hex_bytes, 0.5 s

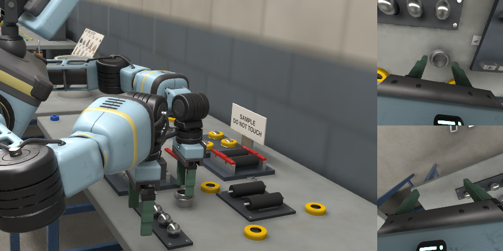R -69 450 901, -1 100 -1, -29 0 96, 110. L 21 511 1201, -1 100 0, -31 0 95, 61. Base. Camera 564, 2 28 96, 100 -6 0

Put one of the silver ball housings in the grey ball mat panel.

8008008008008008000008027F786D7FC807801DA2800800800
